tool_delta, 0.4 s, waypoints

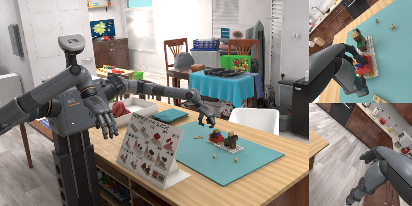R -225 453 1151, 0 100 0, 63 0 -78, 96, tips 17 -13 122, 29 106 123, 6 107 125, -18 107 121. L 267 760 1846, 0 100 2, -79 -1 61, 24, tips 17 -18 107, 26 -74 109, 6 -44 75, -13 -40 67. Base. Camera 862, -2 30 95, 100 8 0

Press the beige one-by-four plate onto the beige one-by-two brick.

R500500500t500500500 L492552534500500552499t500500500i500500500m500500500r500500500 B500500500
